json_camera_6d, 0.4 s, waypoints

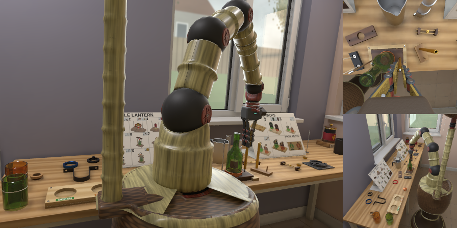R 380 142 1187, -5 99 16, 93 -1 36, 11. Base. Camera 486, 6 -99 -16
{"arm": {"position": [0.380, 0.142, 1.187], "rotation": [-0.358, -0.172, 0.918, 0.932, -0.010, 0.361], "gripper": 0.011}, "base": [0.000, 0.000, 0.000]}

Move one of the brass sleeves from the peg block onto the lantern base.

{"arm": {"position": [0.378, 0.159, 1.190], "rotation": [-0.362, -0.180, 0.915, 0.930, -0.008, 0.367], "gripper": 0.000}, "base": [0.000, 0.001, 0.000]}
